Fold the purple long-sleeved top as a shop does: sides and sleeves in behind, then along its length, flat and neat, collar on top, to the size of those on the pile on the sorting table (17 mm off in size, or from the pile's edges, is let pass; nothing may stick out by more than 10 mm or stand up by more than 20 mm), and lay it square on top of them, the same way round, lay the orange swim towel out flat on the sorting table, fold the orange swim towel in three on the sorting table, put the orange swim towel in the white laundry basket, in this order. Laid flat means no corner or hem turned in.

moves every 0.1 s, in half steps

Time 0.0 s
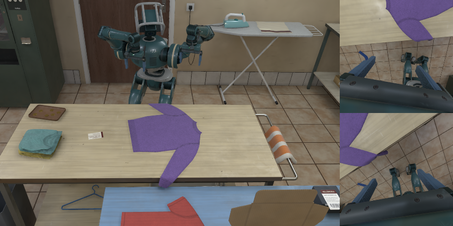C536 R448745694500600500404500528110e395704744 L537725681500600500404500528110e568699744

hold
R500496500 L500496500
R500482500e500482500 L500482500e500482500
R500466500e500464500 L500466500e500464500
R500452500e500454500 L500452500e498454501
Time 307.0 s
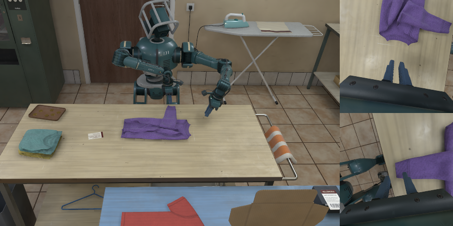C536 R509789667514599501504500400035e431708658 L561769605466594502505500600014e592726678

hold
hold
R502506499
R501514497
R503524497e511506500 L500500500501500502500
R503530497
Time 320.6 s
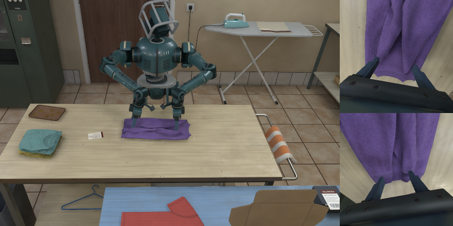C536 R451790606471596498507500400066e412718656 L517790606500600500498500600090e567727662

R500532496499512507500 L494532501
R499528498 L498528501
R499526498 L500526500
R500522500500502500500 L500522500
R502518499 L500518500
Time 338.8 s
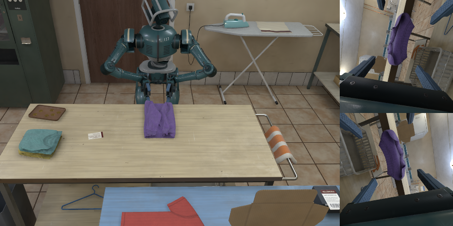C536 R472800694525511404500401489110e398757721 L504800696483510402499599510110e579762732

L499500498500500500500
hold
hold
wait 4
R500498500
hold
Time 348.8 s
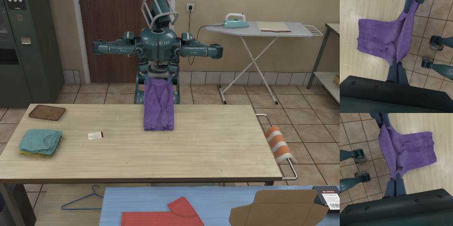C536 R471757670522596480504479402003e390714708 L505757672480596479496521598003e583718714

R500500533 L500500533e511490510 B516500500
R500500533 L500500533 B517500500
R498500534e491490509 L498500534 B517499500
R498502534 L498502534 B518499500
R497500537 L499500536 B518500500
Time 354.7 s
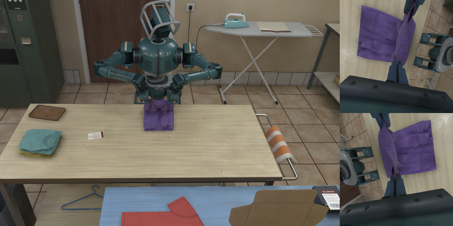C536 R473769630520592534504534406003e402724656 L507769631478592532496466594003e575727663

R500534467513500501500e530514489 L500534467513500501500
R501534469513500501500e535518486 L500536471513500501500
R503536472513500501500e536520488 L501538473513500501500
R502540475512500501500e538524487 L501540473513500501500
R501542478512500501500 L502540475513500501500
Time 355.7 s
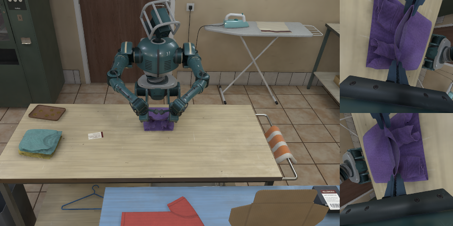C536 R474789618519583553504554416003e421737651 L507789620477583552497446584003e556740657

R500514496 L500512496
hold
hold
hold
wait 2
R501500497 L501500497
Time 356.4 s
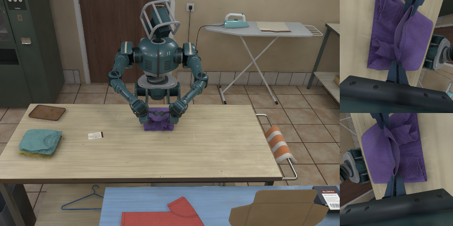C536 R474790618519582554504554416003e423739651 L507790619477582552497446584003e555741657

R500500491 L500500491
R502502486 L501502487499500498500
R502502484498500501500 L502502484497500499500
R501500487 L502500486
R500500489 L501500488
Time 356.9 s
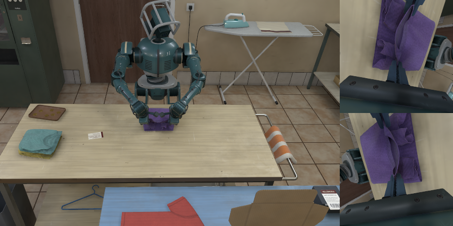C536 R474790614519583553503553416003e427739651 L508790616477583551497447585003e551740656

hold
R501502497
hold
hold
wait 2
R500500500500500500519 L500500500500500500519
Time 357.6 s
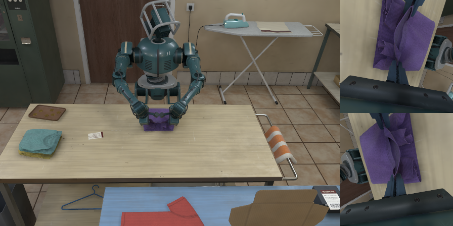C536 R474791614519583553503553415003e429739651 L507791615477583551497447585003e549740656

hold
hold
hold
hold
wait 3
R499500494496500500500 L501500493496500500500
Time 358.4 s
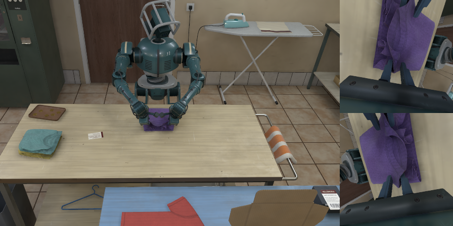C536 R474791614519583553503553415022e429739651 L507791615477583551497447585022e549740656

R500498485491500500500 L500500485493500499500
R502498475488500499500 L502498475488500499500
R503498468487500499500 L501498469487500499500
R502500466485500500500 L502498466485500500500
R502500466484502498500 L500500465485500500500
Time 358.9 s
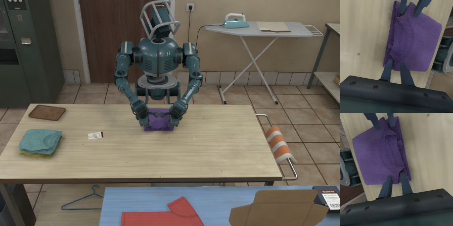C536 R474790607519588543504543410022e432737651 L508790608477588541497457590022e546739656

R501500464484500498500 L500498465484500498500
R501496464484500498500 L500498465484500498500
R502492471483500501500 L504492470482500499500
R502486475482500499500 L502488475482500499500e522480499
R501478482484500498500 L503478481484500498500
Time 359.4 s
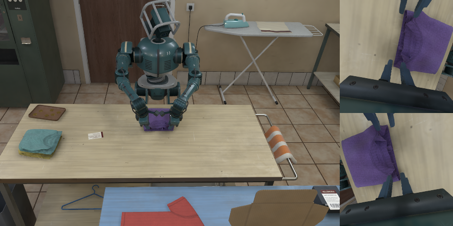C536 R475788599520594529504529404022e433735651 L508788600478594528497471596022e545736656

R500474489487500499500 L499474487487500499500
R499478494491500500500 L499476494489500500500
R500482496493500499500 L501482497
R501490497 L502490499
R500496500
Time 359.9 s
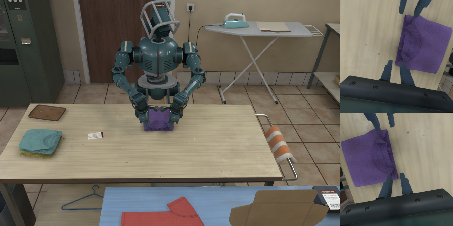C536 R475784597520595523504522403022e428731651 L508784599478595522496477597022e549732656

L500500500500500500500
hold
hold
R496496511496506502540e468488501 L499496503496504500540
R491490524492514501540e430476505 L499490507492512501540
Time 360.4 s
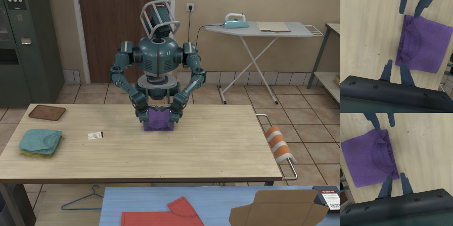C536 R474783599520596520501521402029e425731651 L508783599479596520499479598027e550732656

R486484542489522500540 L499484513488520503540
R486480552487528501540 L500480515486524504540
R488480556485530500540 L500480515484528503540e543480512
R490480555483530501540 L498482514484528503535
R491486552483530501535 L496486515485528505500
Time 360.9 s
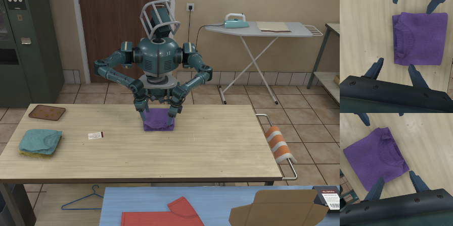C536 R471779611522597503479508403069e402723656 L508779603480597513519491598068e560728658

R494490549486532502500 L498490514485528505500
R498496549489532500500 L498494514488530503500
R500498548496532500500 L496498515495532502500
R504502547500534500500e486478513 L491500515498534501500
R507500545500536500500 L487502515500534500500
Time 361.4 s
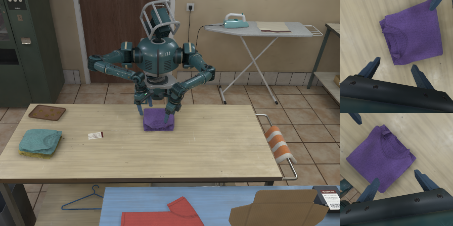C536 R471778625519597488448500415095e393718662 L506777607480597511549500587085e565728659

R512500545500536500500 L483500516500534500500
R513500544500534500500 L482500515502534499500
R519500542502534499500 L480500514500536500500e477496493
R519500537502534499500 L480500514500536500500e478494495
R518500536500534500500 L481500515500534500500e480496496
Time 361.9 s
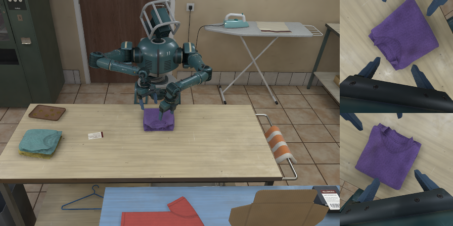C536 R476777635515597482424500435095e395713662 L501777611485597517574500567085e560728658

R517502534500534500500 L482502515500534500500e480498496
R518502531500534500500 L482502515500534500500
R519502529500534500500 L482502515500534500500
R521502528502534499500 L482502515500534500500
R523504527502534499500 L481504517500536500500
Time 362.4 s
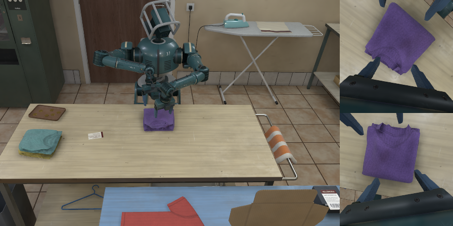C536 R481778643509597479408500462095e402709660 L497778615491597521591500541085e555728657

R525506526500532500500 L481506517500536500500
R526506523500532500500 L481506517500534500500
R527506521500532500500 L481506515500534500500
R526506519500532500500e546486495 L482506515500534500500
R522506514500526500500 L484506514500528500500
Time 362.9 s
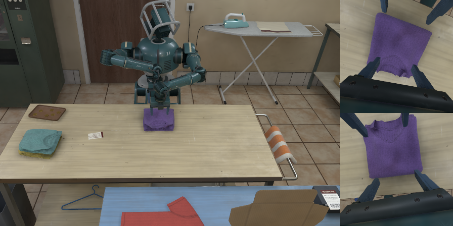C536 R488779649502597477401500490095e413707658 L492779619498597522599500510085e550729656

R518504510500520500500 L489504509500520500500
L494502505
hold
R500500500 L500500500500500500500
hold
R500502500 L500502500
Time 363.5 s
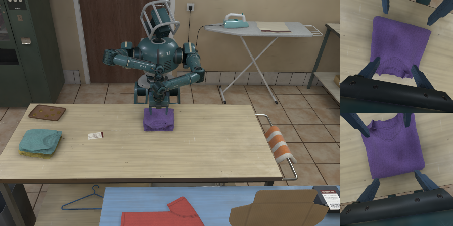C536 R489780650501597477400500496095e417706658 L491780620499597522600500504085e548729656

R500508500 L500508500
R500516500 L500518500
R499526498 L501528497
R501532497 L503534497497500499500e502508499
R501536497 L500536496
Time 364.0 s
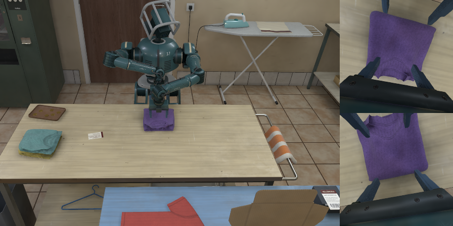C536 R490786649501597477400500496095e418708656 L491786619500598522600499504085e548732656

R501538497 L500532496
R499538498 L499528494498500501500
R501538497 L501526493496500500500
R501532497e504512494 L501520493
R501522497e505506496 L500512491
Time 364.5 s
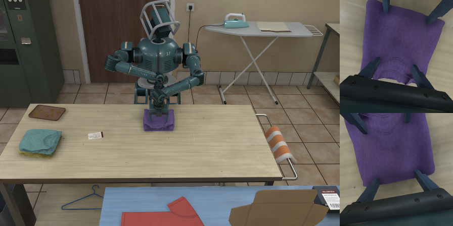C536 R490795649501597477400500496095e420714654 L491793618500598519600499504085e548735656

R500512500e504502498 L499506487498500501500
L501504482496500500500
L501502473494500501500
L502502466491500500500
L502502462491500500500
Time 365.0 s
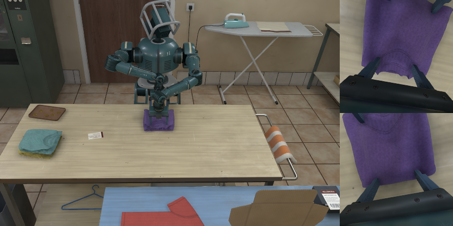C536 R490796649501597477400500496095e420714654 L491794611500599514600500504085e545735656

L502504462491500500500
L502502460491500500500
L501502462491500500500
L500494467489500500500
L501486473489500500500
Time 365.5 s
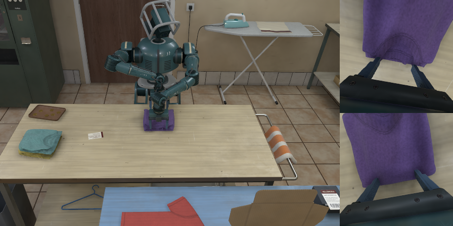C536 R490796649501597477400500496095e420714654 L491794602500600507600500504085e540735656

L501476482
L499470494
L500466509502500499500
L500468520506500499500
L499476527509500500500e509482500
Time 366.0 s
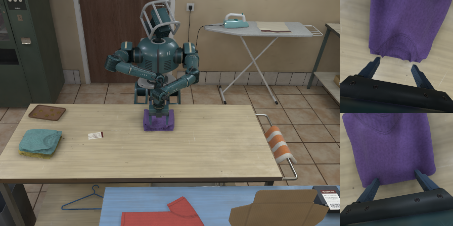C536 R490796649501597477400500496095e420714654 L491785603500600507600500504085e540732656

L499482531509500500500
L499490536509500500500
L498496538512500501500
L498500540513500501500
L498500538513500501500
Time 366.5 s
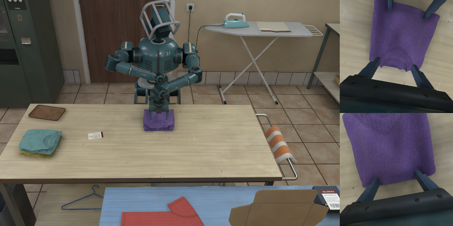C536 R490796649501597477400500496095e420714654 L491783611499599515600500504085e545730656

L499500531511500500500
L498500521506500499500
L499502512
hold
hold
hold
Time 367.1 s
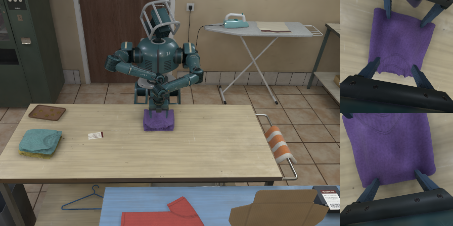C536 R490796649501597477400500496095e420714654 L491784616499598520600500504085e546731656

L498506505
L498516510503500501500
L499528513
L501536513503500501500
L500540509
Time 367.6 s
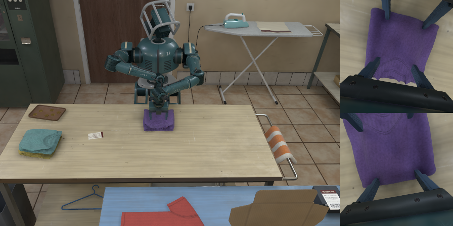C536 R490796649501597477400500496095e420714654 L491789619499598522600500504085e548734656

L500540504e502512499
L499534503e500508500
L501524502e499510498
L500514500
hold
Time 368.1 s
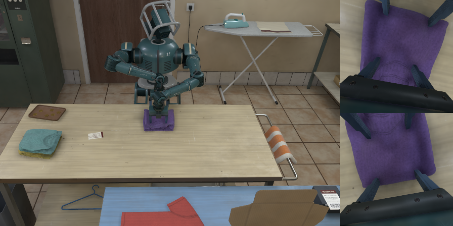C536 R490796649501597477400500496095e420714654 L491796620499597522600500504085e548737656

hold
hold
R497502499502500499500 L500504500502498499500
R497502499502498499500 L503502501502496499500
R495502498500494500500 L503502501500494500500
R493502499500490500500 L504502500500490500500
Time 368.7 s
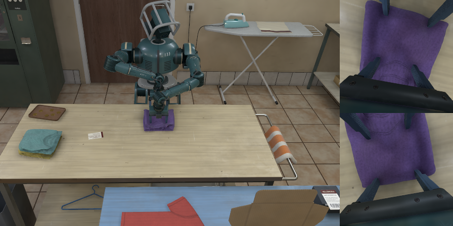C536 R489796649501597478400500495095e419715655 L491796620499597523600500506085e549737656

R490502498500486500500 L504504500500486500500
R488502499500484500500 L506504499500484500500
R486502498500480500500 L509502500500480500500
R483502497500476500500 L509502500500476500500
R481502493500472500500 L510502502502472499500
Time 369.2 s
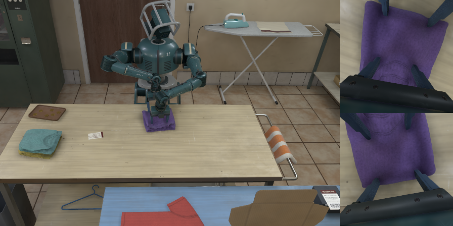C536 R486796648505597478403500478095e413715655 L492796620495597522598501522085e552738656

R480502494500470500500 L510502502502468499500
R479502492500470500500 L511504504500466500500
R480502489501468502500 L511504504500466500500
R479502488501468502500e469500510 L511502504500466500500e524494505
R481502487500468500500e472498511 L510502507502466499500
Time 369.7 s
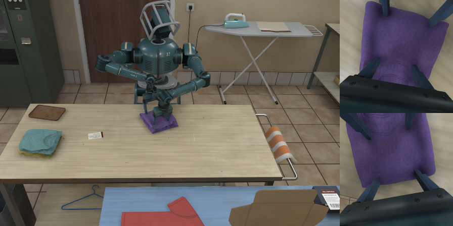C536 R481796647510597480411500454095e404716657 L494796621489597520589501546085e559738657

R481500487500468500500 L510502507502466499500
R483500486500468500500 L510504507500468500500
R482502484500468500500 L510504507500466500500
R484502483500468500500 L510502507500466500500
R485502482500466500500 L510502507502466499500
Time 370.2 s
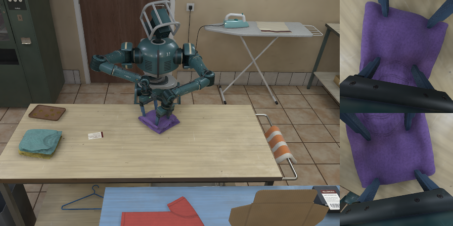C536 R476796643517597484431500428095e397717660 L497796623483597515569501572085e566737659

R487500482500466500500 L508504507502466499500
R486500480500468500500 L506504508500466500500
R488502479500468500500 L507502510500466500500
R489502481500468500500 L507502510502466499500e520492506
R490502478500468500500 L507504510502468499500e519492507
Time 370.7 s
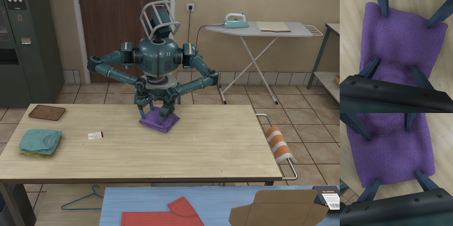C536 R472796638521597490455501411095e392720662 L498796625479597510545500589085e571737661

R492500477498468501500 L504504509500468500500e518494505
R495502478498466501500 L504504509500466500500
R495502478500466500500 L505502511502466499500
R494500476500468500500 L503504512502466499500
R496500477500468500500 L500504511500466500500
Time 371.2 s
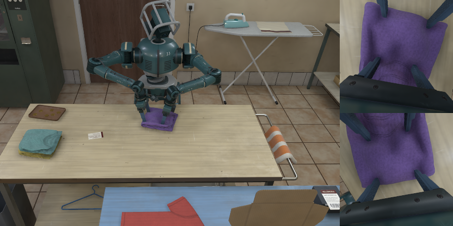C536 R470796632523597496484500401095e391723662 L499796627478597504517500599085e576735663

R498502477500468500500 L502504510500466500500
R501502478500468500500 L500502511500466500500
R503502477500468500500e518504492 L500502511502466499500e510490502
R503500477498468501500 L500504511502466499500e506486504
R505500476498468501500 L500504511500466500500e506490504
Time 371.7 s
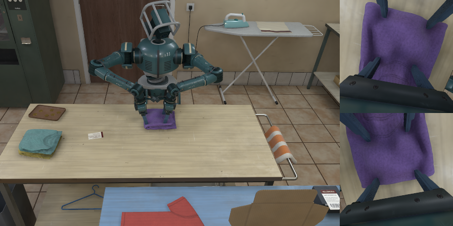C536 R470796626523597503513500401095e394725660 L499796630478597497487500599085e578733664

R505502478500466500500 L499502512500466500500e506494504
R507502477500466500500 L496504511500466500500
R507500477500468500500 L496504511502466499500
R508500479500468500500 L496502511502468499500
R511502480500468500500 L496504511500468500500
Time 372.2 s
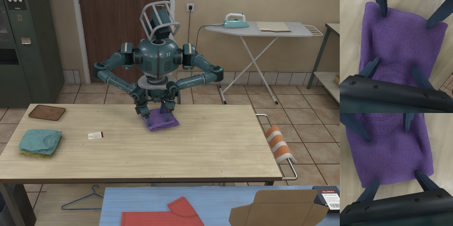C536 R472796620521597510542500409095e400729657 L498796633479597491458500591085e579732665

R513502481498468501500 L495504509500466500500
R514502483498468501500e534504487 L494502511500466500500
R513500485500468500500e533498490 L493502514500466500500
R513500490500468500500e531502490 L492504517500466500500
R512502492500470500500 L494504516500468500500
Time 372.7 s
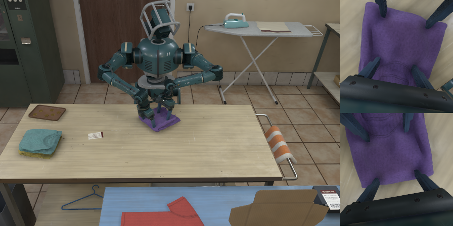C536 R475796616517597515567500426095e408730654 L497796636483597484433500575085e577730664

R511502495500480500500 L496502511500480500500
R504502498 L498504505
hold
hold
hold
hold
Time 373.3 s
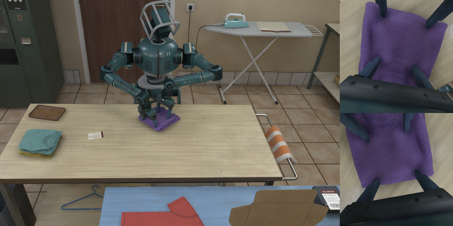C536 R476796616515597517573500432095e410731653 L496796637484597483427500568085e577730664

R508502499500486500500 L496504511502484499500
R517502499500470500500 L491502519502468499500
R521502504500464500500 L489502525500464500500
R520502506500466500500 L490504526500466500500
R518502511500466500500 L489504529500466500500
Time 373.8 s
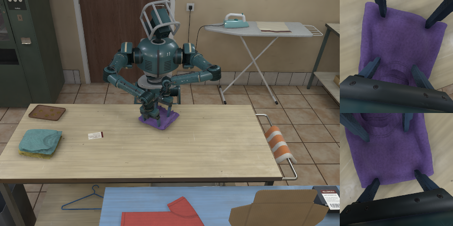C536 R480796616511597520587500450095e416732652 L495796641489597480413500550085e574729662

R519502513500468500500 L489502529500466500500
R521502517500468500500e523494498 L489502529501466502500
R522502519500468500500 L489504529500468500500
R521500521500468500500 L489504529500468500500
R519502522500468500500 L488502532500468500500e472494491
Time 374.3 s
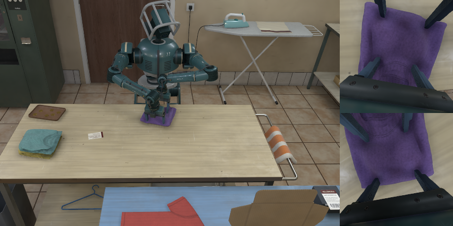C536 R485796620506597522597500475095e422732651 L492796648494597477403500525085e568729660

R518502525500472500500 L490502531502470499500e474492492
R517502528500474500500 L490502531502474499500
R514502527500478500500 L492504530500478500500
R512502527500482500500 L492504530500482500500
R509502529500486500500 L493502529501484502500
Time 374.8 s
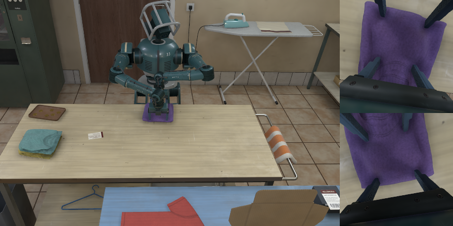C536 R490796627500597523600500500095e425732651 L490796656500597477400500500085e562728659

R506500528500488500500 L496502530503488501500
R503500527 L497504528502492499500
R501502526500496500500 L497504528
R500502524e494490501 L497502528500498500500
R499500522 L498502525
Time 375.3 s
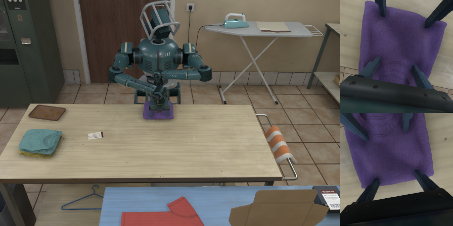C536 R490796634499597522600500507095e423731651 L489796663501597477400500494085e559728658

R499500522 L499502522
R498502521 L498504521
R498502516 L499502518
R500502515 L499502518
R499502513 L500502515
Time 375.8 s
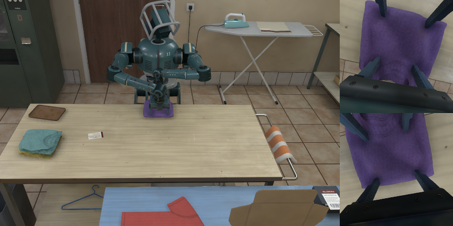C536 R490796639499597522600500506095e421730651 L489796668501597477400500493085e558728657

R500502511 L499504512
R499502507 L500502509
hold
hold
R501500502
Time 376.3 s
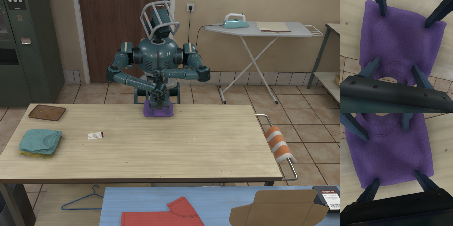C536 R490796641499597522600500506095e421730651 L488796670501597477400500493085e557729657

hold
hold
R500502500
hold
hold
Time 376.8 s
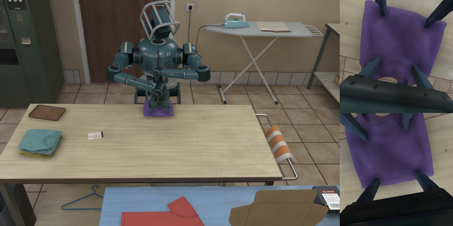C536 R490796641499597522600500506095e421730651 L488796670501597477400500493085e557729657

hold
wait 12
R500486500 L501488502
R500468500 L501470502
R500452500500506500500 L500452500500506500500
R498444501500514500500 L499444498500514500500
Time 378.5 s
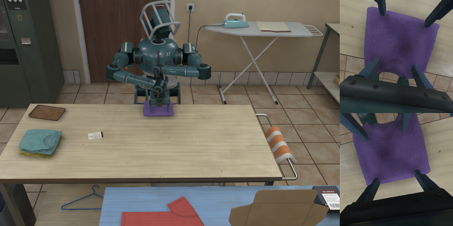C536 R490790641499597522600500505095e420728652 L488790670501597477400500495085e558726658

R493450499500524500500e485466507 L505450496500524500500
R489460496500532500500 L509462496500532500500
R484470494500536500500 L515470493500536500500
R480474494500536500500 L517474490500536500500e538486516
R475478494500536500500 L521478488502536499500
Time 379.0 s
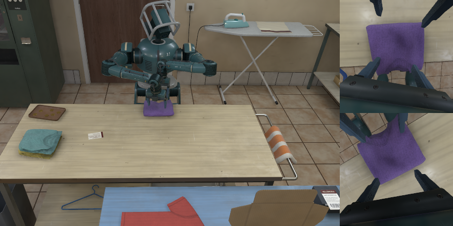C536 R486779640506598521597500474095e414721654 L492780668494597478403500526085e566721661

R474480492500536500500 L523480487500536500500
R475484494502536499500 L523484487500536500500
R476486495500536500500 L521486488499536498500
R477488497497534499500 L520488486498534496500
R478490499495534498500 L520488486496534495500
